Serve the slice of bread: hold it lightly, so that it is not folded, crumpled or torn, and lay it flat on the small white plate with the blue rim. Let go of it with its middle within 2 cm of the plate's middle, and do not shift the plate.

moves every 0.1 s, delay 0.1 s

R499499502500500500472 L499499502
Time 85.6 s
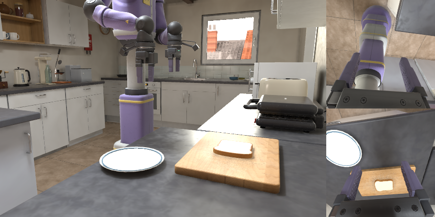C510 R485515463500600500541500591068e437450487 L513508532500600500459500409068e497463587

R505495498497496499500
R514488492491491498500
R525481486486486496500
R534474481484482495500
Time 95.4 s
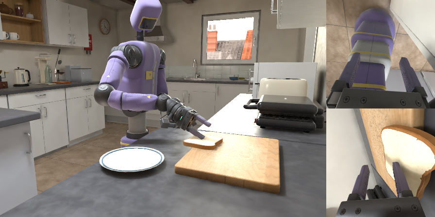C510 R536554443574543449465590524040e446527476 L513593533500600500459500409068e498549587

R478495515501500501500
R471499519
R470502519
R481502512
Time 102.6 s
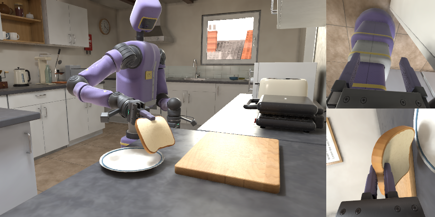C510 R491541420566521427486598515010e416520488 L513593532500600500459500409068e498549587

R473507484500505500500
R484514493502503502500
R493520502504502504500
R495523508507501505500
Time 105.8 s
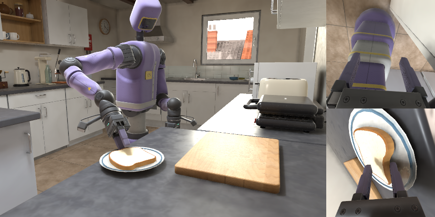C510 R472561422543571444457571556030e413503482 L513593532500600500459500409068e498549587

R487481518498500499500
R485472521497500497500
R484467522496500496500
R486470519496500497500
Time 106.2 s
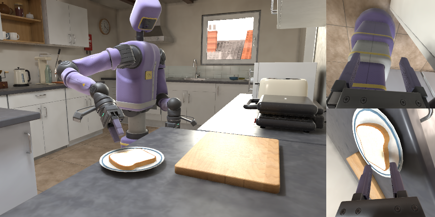C510 R466553430545568442458573554030e405507495 L513593532500600500459500409068e498549587

R490477514497500498500
R495488507
R498496503
hold
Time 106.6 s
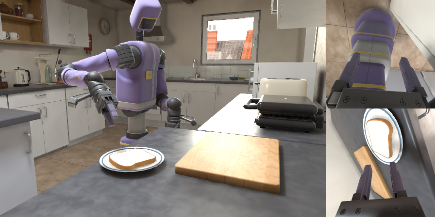C510 R461544436547565439461576551030e401509505 L513593533500600500459500409068e498549586

hold
hold
hold
R500499501
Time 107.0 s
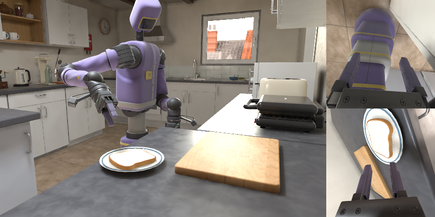C510 R461544436547565439461576551030e401509506 L513593532500600500459500409068e498549586

hold
hold
hold
hold
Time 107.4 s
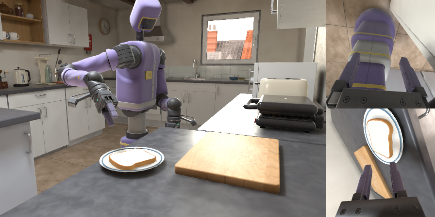C510 R461544436547565439461576551030e401509505 L513593532500600500459500409068e498549586

done
